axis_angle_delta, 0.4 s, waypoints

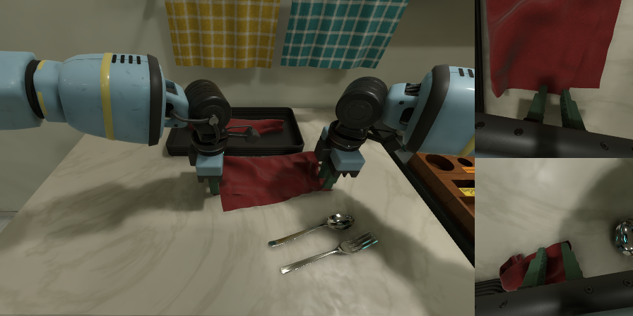R 543 -215 815, 0 -1 -100, -100 1 0, 24. L 529 54 815, -1 1 -100, -100 0 1, 22. Base. Head 0 45. Camera 228 0 1203, 71 0 -71, 0 -100 0

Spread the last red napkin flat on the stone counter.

right position: 0.0 0.0 -0.1; gripper: 2.2
left position: 0.0 0.0 -0.2; rotation: -0.84 -0.51 -0.19 0.1
